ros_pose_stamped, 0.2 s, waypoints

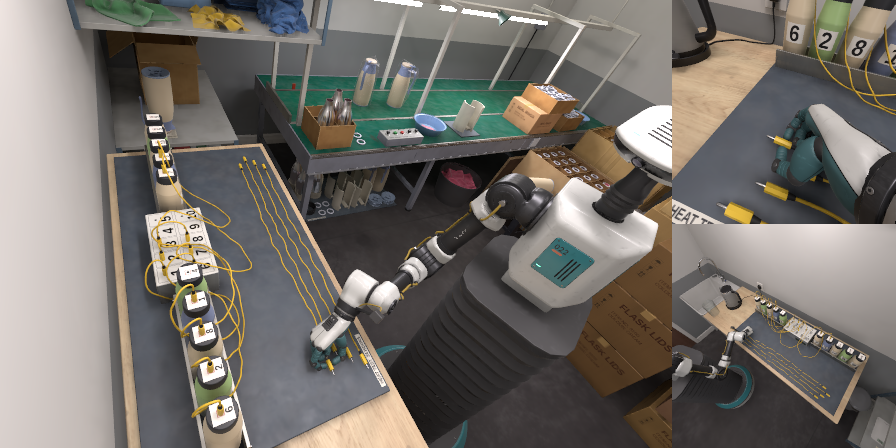R 496 -246 9, 17 46 -87, 95 -32 2, 4, tips 20 33 106, 18 62 107, 6 44 75, -10 41 66, -22 39 60. Base. Camera 876 -105 870, -61 -40 -68, -69 70 21
pose: {position: {x: 0.4957, y: -0.2464, z: 0.0093}, orientation: {x: -0.785, y: -0.567, z: -0.209, w: 0.140}}
gripper: {position: 0.0043}
thumb: {thumb_x: 0.0195, thumb_y: 0.0333, thumb_z: 0.1056}
index: {index_x: 0.0182, index_y: 0.0617, index_z: 0.1069}
middle: {middle_x: 0.0057, middle_y: 0.0436, middle_z: 0.0746}
ring: {ring_x: -0.0101, ring_y: 0.0405, ring_z: 0.0665}
little: {little_x: -0.0216, little_y: 0.0388, little_z: 0.0599}
base: {forward: 0.0000, left: 0.0000, turn_left: 0.000}

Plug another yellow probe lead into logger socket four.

pose: {position: {x: 0.4930, y: -0.2456, z: -0.0024}, orientation: {x: -0.787, y: -0.565, z: -0.202, w: 0.146}}
gripper: {position: 0.0017}
thumb: {thumb_x: 0.0175, thumb_y: 0.0334, thumb_z: 0.1066}
index: {index_x: 0.0181, index_y: 0.0582, index_z: 0.1080}
middle: {middle_x: 0.0056, middle_y: 0.0440, middle_z: 0.0748}
ring: {ring_x: -0.0102, ring_y: 0.0406, ring_z: 0.0659}
little: {little_x: -0.0211, little_y: 0.0393, little_z: 0.0595}
base: {forward: 0.0000, left: -0.0001, turn_left: 0.000}
